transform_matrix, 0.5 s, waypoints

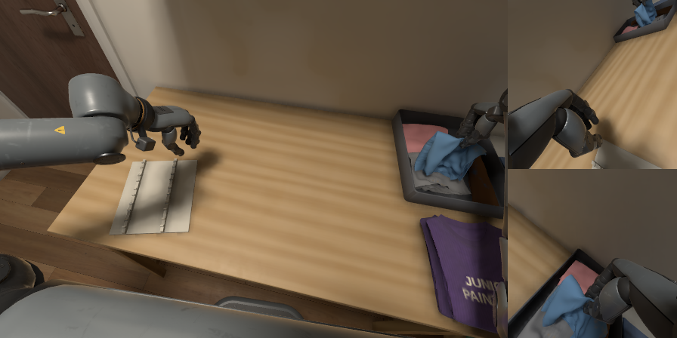R 594 -462 139, -3 -1 -100, 100 -9 -3, 1, tips 15 32 124, 24 48 124, 6 50 126, -13 48 121. L 465 226 146, 1 0 -100, -86 50 -1, 18, tips 17 -30 123, 25 -63 124, 6 -64 124, -14 -64 121. Base. Head 8 55. Camera 122 10 580, 57 8 -82, 14 -99 0
right matrix: 0.089 0.995 -0.035 0.594 0.996 -0.089 -0.010 -0.462 -0.013 -0.034 -0.999 0.139; gripper: 0.001; thumb: 0.015 0.032 0.124; index: 0.024 0.048 0.124; middle: 0.006 0.050 0.126; ring: -0.013 0.048 0.121
left matrix: -0.504 -0.864 0.012 0.465 -0.864 0.504 -0.002 0.226 -0.004 -0.011 -1.000 0.146; gripper: 0.018; thumb: 0.017 -0.030 0.123; index: 0.025 -0.063 0.124; middle: 0.006 -0.064 0.124; ring: -0.014 -0.064 0.121
base: 0.000 0.000 0.000
head: 0.139 0.961

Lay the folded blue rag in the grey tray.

right matrix: 0.059 0.993 -0.105 0.634 0.998 -0.060 -0.010 -0.466 -0.016 -0.104 -0.994 0.096; gripper: 0.000; thumb: 0.019 0.052 0.118; index: 0.023 0.039 0.121; middle: 0.006 0.042 0.122
left thumb: 0.017 -0.029 0.123; index: 0.025 -0.064 0.124
